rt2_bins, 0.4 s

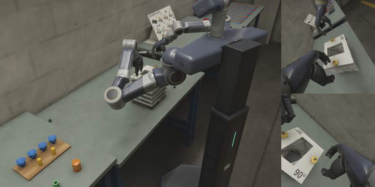R 505 -54 272, -1 0 -100, 88 47 -1, 43, tips 15 18 124, 24 76 126, 7 76 125, -10 40 66, -21 39 60. L 419 175 272, 0 1 -100, -65 76 1, 44, tips 15 -17 124, 24 -76 125, 6 -76 125, -10 -40 65, -22 -39 59. Base. Camera -682 947 983, 68 -49 -54, -59 -81 -1

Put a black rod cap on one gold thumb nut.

0 128 128 128 128 128 128 128 128 123 128 127 134 129 127 122 125 128 128 128 128 128 128 128 128 128 128 128 128 139 128 128 128 128 128 128 128 128 128 128 128 128 128 128 128 128 128 128
